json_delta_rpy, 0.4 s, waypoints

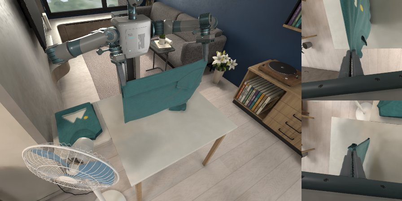R 593 -305 410, 36 0 -93, -93 0 -36, 4. L 596 322 412, 37 0 -93, -93 0 -37, 4. Base. Camera 1283 -526 968, -62 37 -70, 48 87 3

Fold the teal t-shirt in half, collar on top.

{"right": {"position": {"x": -39.3, "y": -0.1, "z": -42.5}, "rotation": {"roll": -0.2, "pitch": 3.7, "yaw": 0.0}, "grip": 0.00}, "left": {"position": {"x": -39.9, "y": 0.7, "z": -43.3}, "rotation": {"roll": -0.2, "pitch": 3.8, "yaw": 0.0}, "grip": 0.02}}
